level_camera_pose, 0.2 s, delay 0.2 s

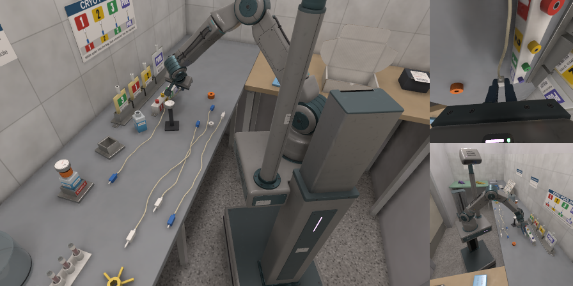R -141 642 1061, -1 78 63, -93 -23 27, 13. Base. Camera 711, 2 69 73, 100 -3 0
R465660515499578563407477527013 B500500500

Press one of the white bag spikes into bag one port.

R469654509505589546417478551000
